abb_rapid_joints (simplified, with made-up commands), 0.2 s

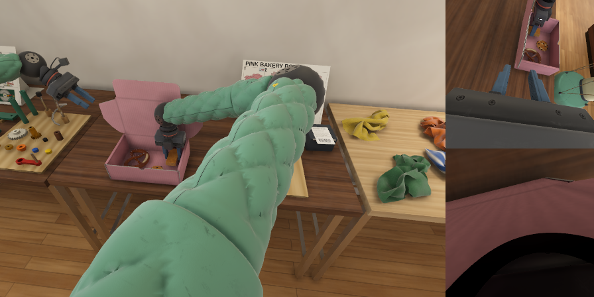R joints 88 26 -119 87 89 -60 61, 822 -88 816, 0 0 -100, 0 -100 0, 43. L joints 78 50 -88 83 130 -60 -73, 881 237 1009, -2 -75 -66, -100 0 2, 35. Torso joints 763. Base. Camera 128 -333 1528, 73 4 -68, 9 -100 3
T_ROB_R: MoveAbsJ [88.2,26.3,-118.6,87.2,89.2,-60.2,61.4], v10, fine, tool0;
T_ROB_R: g_MoveTo 43.1;
T_ROB_L: MoveAbsJ [78.1,49.9,-88.5,82.9,130.2,-60.0,-73.1], v10, fine, tool0;
T_ROB_L: g_MoveTo 34.9;
Set_torso [762.5];
Set_base [0.0,0.0,0.0];

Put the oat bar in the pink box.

T_ROB_R: MoveAbsJ [87.2,25.9,-119.1,86.3,88.5,-59.1,61.5], v80, fine, tool0;
T_ROB_R: g_MoveTo 41.6;
T_ROB_L: MoveAbsJ [78.0,49.9,-88.5,83.0,130.2,-60.0,-73.1], v10, fine, tool0;
Set_torso [763.4];
